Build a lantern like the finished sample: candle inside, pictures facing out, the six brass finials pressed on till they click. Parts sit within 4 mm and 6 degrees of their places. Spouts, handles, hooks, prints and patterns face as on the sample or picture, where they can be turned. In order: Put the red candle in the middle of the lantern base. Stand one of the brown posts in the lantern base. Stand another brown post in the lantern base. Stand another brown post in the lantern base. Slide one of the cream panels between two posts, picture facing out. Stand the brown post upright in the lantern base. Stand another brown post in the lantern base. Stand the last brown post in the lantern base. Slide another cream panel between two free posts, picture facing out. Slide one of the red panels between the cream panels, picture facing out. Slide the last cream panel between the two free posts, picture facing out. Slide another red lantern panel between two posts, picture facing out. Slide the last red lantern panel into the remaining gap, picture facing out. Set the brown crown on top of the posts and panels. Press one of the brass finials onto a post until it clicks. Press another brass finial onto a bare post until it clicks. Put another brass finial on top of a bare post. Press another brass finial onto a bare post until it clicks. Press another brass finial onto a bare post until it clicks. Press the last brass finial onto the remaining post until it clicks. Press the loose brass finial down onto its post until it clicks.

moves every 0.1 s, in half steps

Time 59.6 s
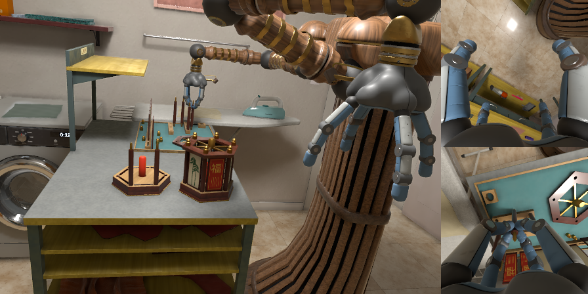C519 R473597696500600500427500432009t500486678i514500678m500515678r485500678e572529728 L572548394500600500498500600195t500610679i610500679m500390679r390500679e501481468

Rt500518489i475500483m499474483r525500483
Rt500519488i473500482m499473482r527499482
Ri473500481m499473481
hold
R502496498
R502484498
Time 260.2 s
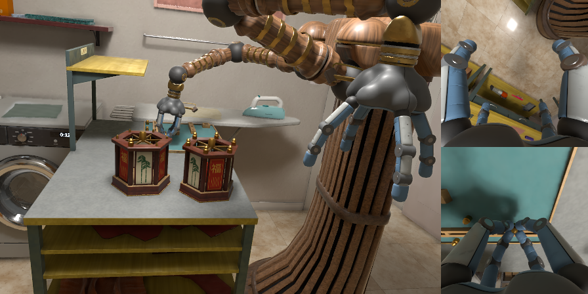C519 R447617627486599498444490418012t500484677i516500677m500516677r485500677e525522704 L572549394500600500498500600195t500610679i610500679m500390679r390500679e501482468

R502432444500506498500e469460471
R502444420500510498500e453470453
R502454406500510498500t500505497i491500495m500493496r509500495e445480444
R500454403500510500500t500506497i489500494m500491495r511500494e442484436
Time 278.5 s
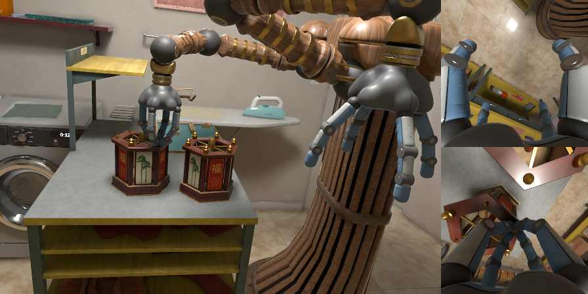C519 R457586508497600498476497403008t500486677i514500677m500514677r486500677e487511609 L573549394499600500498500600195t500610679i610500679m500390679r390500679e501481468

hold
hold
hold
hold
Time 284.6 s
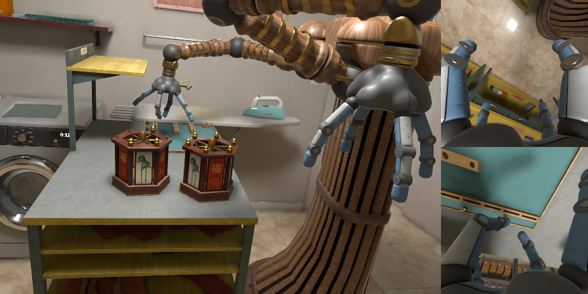C519 R442597630490599498470495405031t500473679i646500658m500524679r354500657e526517704 L572549394500600500498500600195t500610679i610500679m500390679r390500679e501481468

R480532596502504502500t500502500e530526525
R482534597502504504500m500505502e528526523
R482534595e528524521
R482534595e524526517
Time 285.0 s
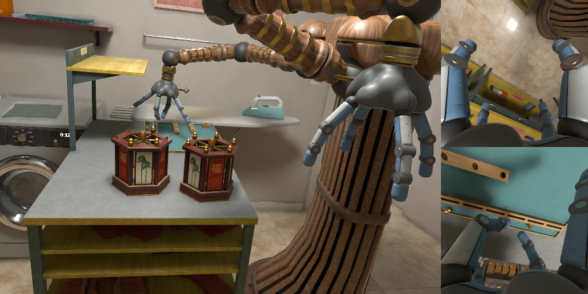C519 R436606655488599498469494405028t500476679i645500658m500523679r354500658e533522710 L572549394500600500498500600195t500610679i610500679m500390679r390500679e501481468

R477532590500502504500e513524509
R468532579e500522500
R456528560502502502500
R437520530
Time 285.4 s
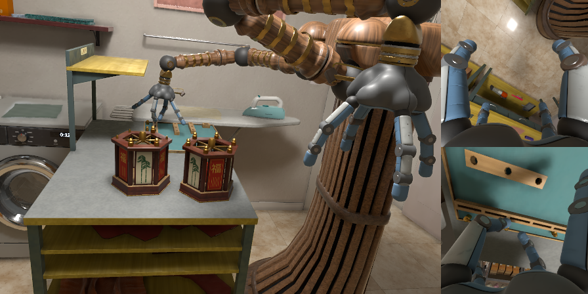C519 R428613672487599497468493406028t500476679i645500658m500524679r354500658e535527711 L573548395500600500498500600195t500610679i610500679m500390679r390500679e501482468

R435514505
R450508495
R471500493
hold
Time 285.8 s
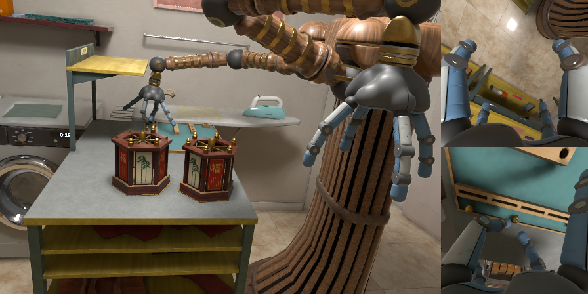C519 R417616673487599498468494406028t500476679i645500658m500524679r354500658e526531704 L572549394500600500498500600195t500610679i610500679m500390679r390500679e501481468

hold
hold
hold
R500500498
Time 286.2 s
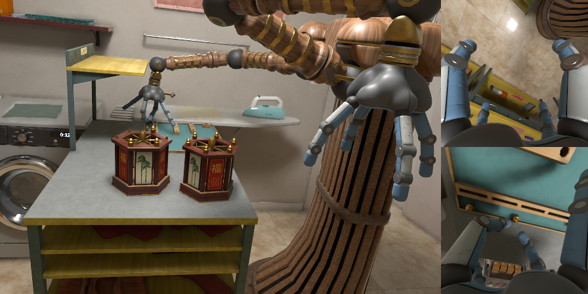C519 R417616673486599498468494406028t500476679i645500658m500524679r354500658e526530704 L573548394500600500498500600195t500610679i610500679m500390679r390500679e501481468

hold
R500506496e495498493
R502516496
R502530496
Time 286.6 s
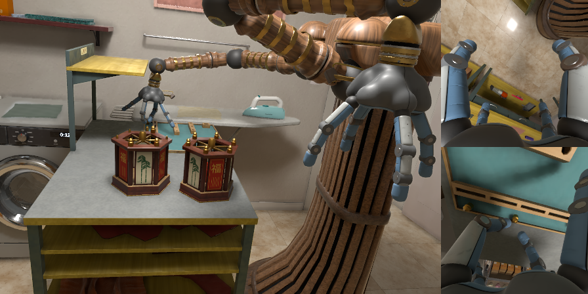C519 R417618672486599498468494406028t500476679i645500658m500524679r354500658e525531703 L572548394500600500498500600195t500610679i610500679m500390679r390500679e501481468

R500540498
R500536498
R502524500500500502500
R504512500
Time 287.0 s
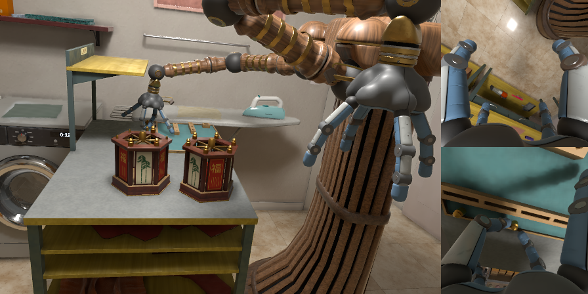C519 R416626672486599498468493406028t500476679i645500658m500524679r354500658e525536702 L572549394500600500498500600195t500610679i610500679m500390679r390500679e501481468

hold
hold
hold
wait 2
Rt500505500m500496500
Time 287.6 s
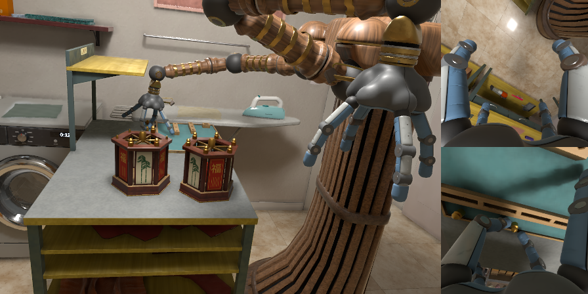C519 R416626672486599498468493406027t500476679i645500658m500523678r354500658e525536703 L572549394500600500498500600195t500610679i610500679m500390679r390500679e501481468

Rt500510500m500490500
Rt500502499i500500499m500497499r501500500
Rt500505497i498500502m500492496r503500502
Rt500507496i493500505m500489494r507500506
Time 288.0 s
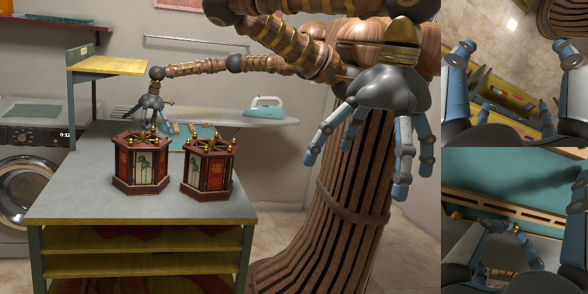C519 R416626672486599498468493406013t500483677i642500661m500516677r360500663e525536703 L572549394500600500498500600195t500610679i610500679m500390679r390500679e501481468

Ri492500506m500490496r507500506
Ri491500506r506500505
Ri495500503r506500504
Ri499500501
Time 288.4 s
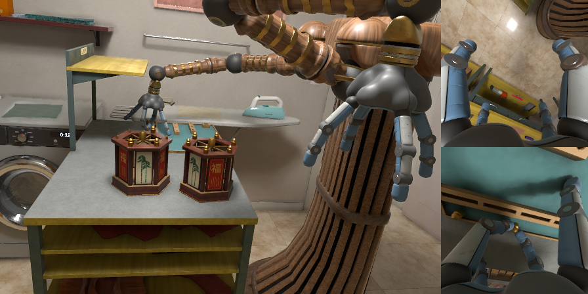C519 R417626672486599498468493406011t500484678i628500671m500515677r370500670e525536703 L572549394500600500498500600195t500610679i610500679m500390679r390500679e501481468

Rm500492496r503500502
hold
hold
hold
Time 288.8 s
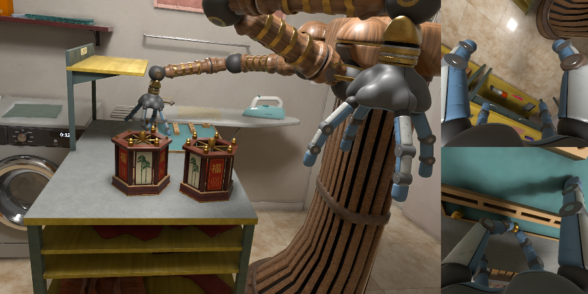C519 R416626672486599498468493406011t500484678i630500671m500515677r373500673e525536703 L572549394500600500498500600195t500610679i610500679m500390679r390500679e501481468

R502498498
R502498496
hold
hold
hold
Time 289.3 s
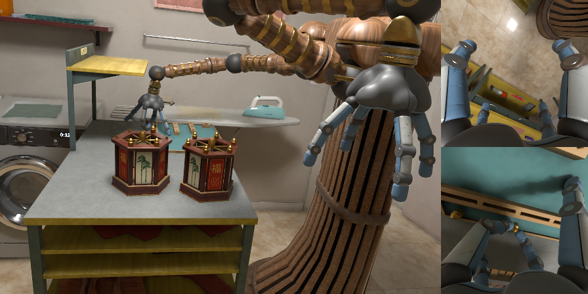C519 R416626672486599498468493406011t500484678i630499671m500515677r373500673e525536703 L572549394500600500498500600195t500610679i610500679m500390679r390500679e501481468

R502492498
R502486498
R502482500
R504480498
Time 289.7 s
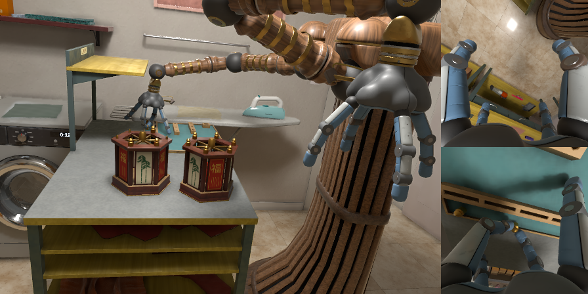C519 R417624672486599498468493406011t500484678i630500671m500515677r373500673e525535703 L572549394500600500498500600195t500610679i610500679m500390679r390500679e501481468

R508480497e498484500
R515480493
R529470487500498500500
R545462476500496500500
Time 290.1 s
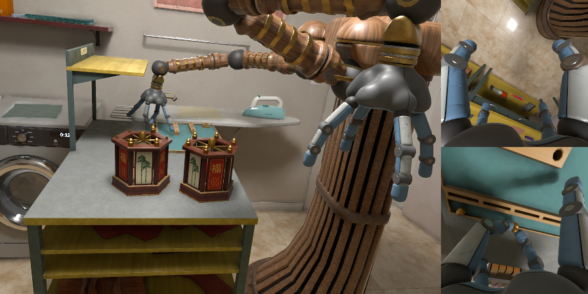C519 R421618670486599498468493405011t500484678i630500671m500515677r373500673e528531705 L572549394500600500498500600195t500610679i610500679m500390679r390500679e501481468

R558450464500496500500
R566444448500494498500
R563442436500494498500e515464512 Le497502506
R556448425498494498500e504466504
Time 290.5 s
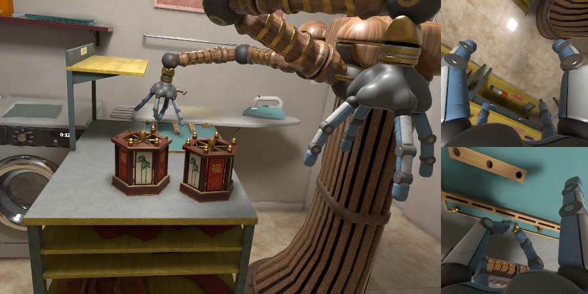C519 R433608660485599498472494404011t500484678i630500671m500515677r373500673e535524711 L573548394500600500498500600195t500610679i610500679m500390679r390500679e501481468

R547452418498494498500e491468493
R539456412500494498500
R532458405500494498500
R524462402498494498500e463482472
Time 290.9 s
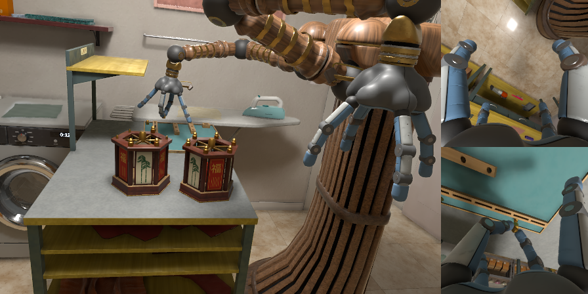C519 R443597638486599498476494403011t500484678i630500671m500515677r373500673e532517709 L572548394500600500498500600195t500610679i610500679m500390679r390500679e501481468

R520468402498494498500e453482463
R516468399498494500500e454484461
R516470399498496500500e450488455
R516470401500496500500e449488451
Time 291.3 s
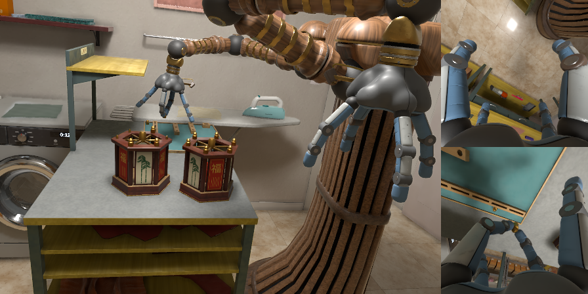C519 R446591615486599497480494402011t500484678i630500671m500515677r373500673e522513701 L572549394500600500498500600195t500610679i610500679m500390679r390500679e501481468

R516468401500494500500e449488449
R516470401498494498500e449488445
R516470401498494498500e452486443
R516470401498494500500e452486437
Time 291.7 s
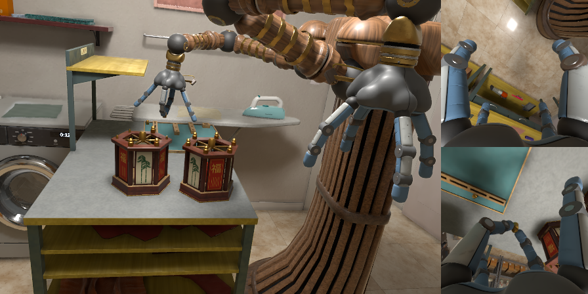C519 R449584593487599496484494401011t500484678i630500671m500515677r373500673e512509688 L572549394500600500498500600195t500610679i610500679m500390679r390500679e501481468

R516468401498494500500e453488433
R516470401e455490431
R516470403500496500500e457486427
R516470403500494500500e460486424
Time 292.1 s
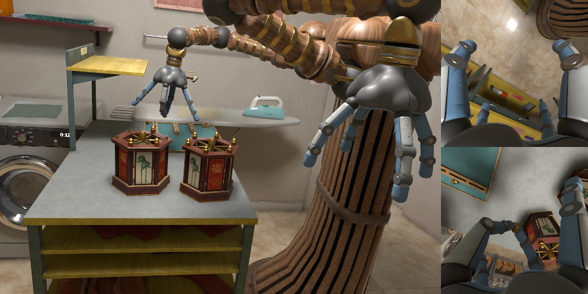C519 R452578573487599495487494401011t500484678i630500671m500515677r373500673e502505673 L572549394500600500498500600195t500610679i610500679m500390679r390500679e501481468

R516470403498494502500e464488424
R514472403498494502500e466490420
R506474402498494500500e467492412
R496476403498494500500e469494406
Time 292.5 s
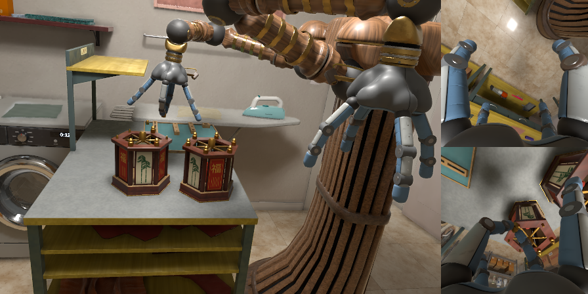C519 R454572548488599494492493401011t500484678i630500671m500515677r373500673e494502654 L572549394500600500498500600195t500610679i610500679m500390679r390500679e501481468

R481484406498494502500
R467492408500494502500
R450500417500494502500e480514403
R435506427498492502500e483518406
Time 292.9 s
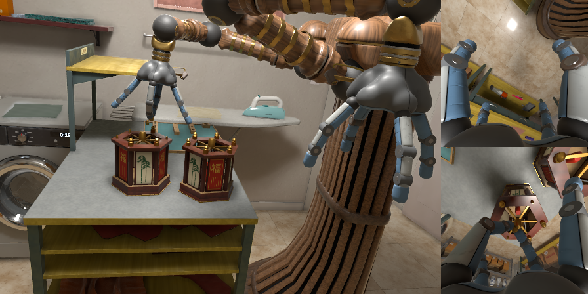C519 R445571527488599494497494400011t500484678i630500671m500515677r373500673e489503633 L572549394500600500498500600195t500610679i610500679m500390679r390500679e501481468

R422514440498494502500e489524412
R416520453500494502500e493526413
R419522466e498524421
R430522477500496504500
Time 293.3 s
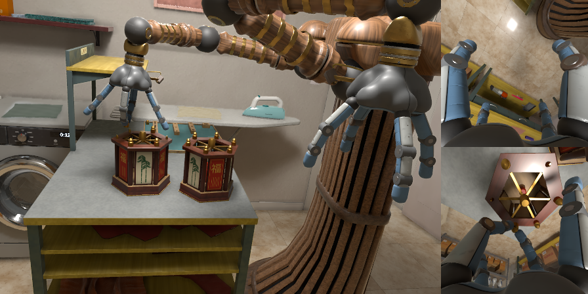C519 R427575516489599494501494400011t500484678i630500671m500515677r373500673e487507613 L572549394500600500498500600195t500610679i610500679m500390679r390500679e501481468

R455522489
R478522498
R492512503
hold
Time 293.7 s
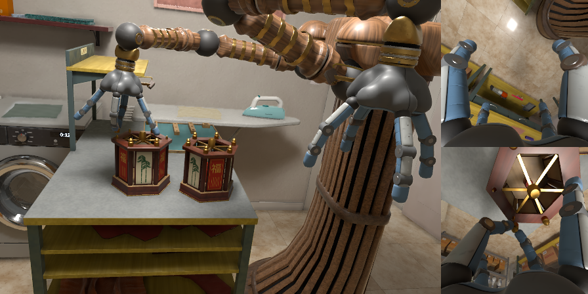C519 R422579515488599494502494400011t500484678i630500671m500515677r373500673e487511608 L572549394500600500498500600195t500610679i610500679m500390679r390500679e501481468

hold
hold
hold
hold
R501498506
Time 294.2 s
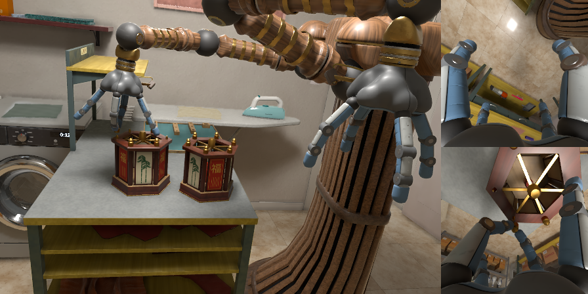C519 R422579515488599494502494400011t500484678i630500671m500515677r373500673e487511608 L572549394500600500498500600195t500610679i610500679m500390679r390500679e501481468

hold
hold
hold
R503504506502500500500
R503510508504500500500
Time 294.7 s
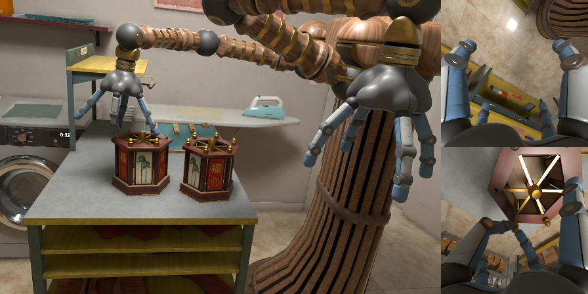C519 R422580516488599494502494400011t500484678i630500671m500515677r373500673e487511608 L572549394500600500498500600195t500610679i610500679m500390679r390500679e501481468

R503514506504500500500
R503512506504500500500
R504510504
R504510502
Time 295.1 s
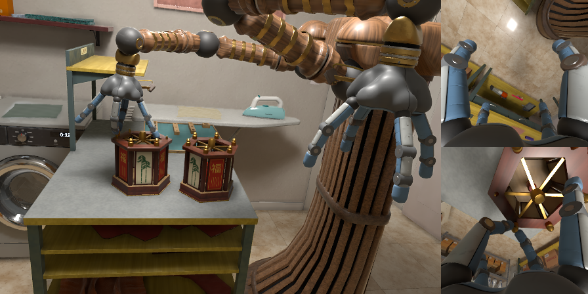C519 R422583517488599497502497400011t500484678i630500671m500515677r373500673e487512607 L572549394500600500498500600195t500610679i610500679m500390679r390500679e501481468

R504510500
R504508500
R504504500
R504500502
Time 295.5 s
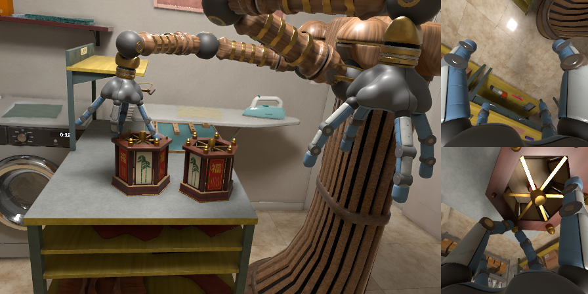C519 R422585516488599497502497400011t500484678i630500671m500515677r373500673e487514607 L572549394500600500498500600195t500610679i610500679m500390679r390500679e501481468

hold
hold
R504504502t500508496m501488494r497500498
R504512502t500515491i502500498m501478486r495500497
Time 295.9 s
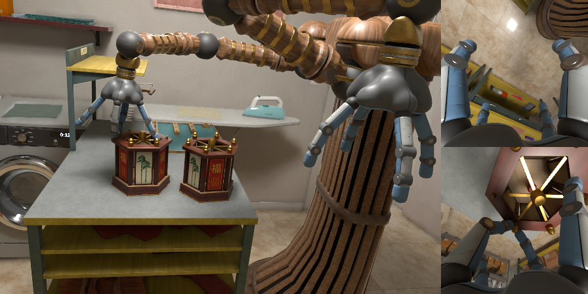C519 R422585516488599497502497400010t500485678i630500671m500514677r373500672e487514607 L572549394500600500498500600195t500610679i610500679m500390679r390500679e501481468

R504522504t500522486i502500499m501469478
R503530506i501500499m501469477r498500498e500518498
R503536506m501469478e500518498
R502540504i499500501r502500501e500522496
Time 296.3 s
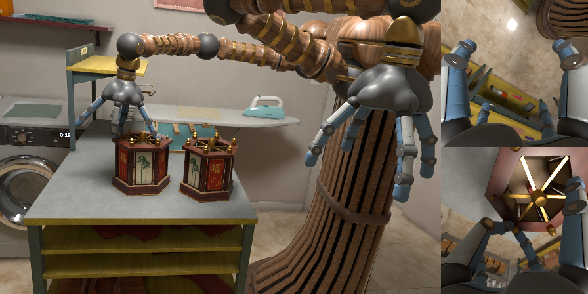C519 R423586516488599496502497400008t500486677i631500670m499514676r370500670e487514608 L573549394500600500498500600195t500610679i610500679m500390679r390500679e501481468

R502540504i495500503r506500504e500522498
Rr507500504e500520500
R502540504
hold
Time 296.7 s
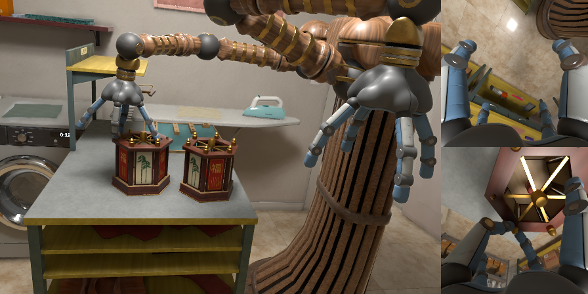C519 R423587516489599496502496400008t500486676i629500671m499514676r377500674e487515607 L573549394500600500498500600195t500610679i610500679m500390679r390500679e501481468

R502536504t500516491m501476485
R502514502t500505497i499500500m500491496r499500500
R500492500t500499500i501500500m500500501
R500490500t500499500m500501500r499500500
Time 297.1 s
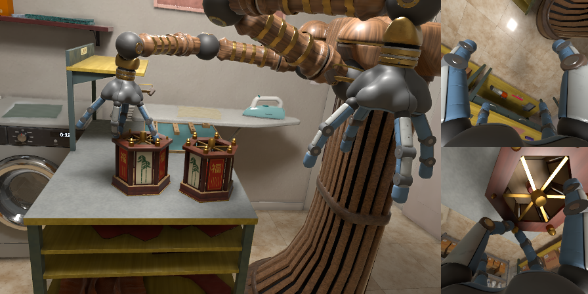C519 R423586516489599497502497400010t500485677i627500672m499515677r377500674e487514607 L572549394500600500498500600195t500610679i610500679m500390679r390500679e501481468

R504492502t500499499m500501499
Rt500499499m500502499
R506492503t500498499m500503499
R502482502t500498500e503492492
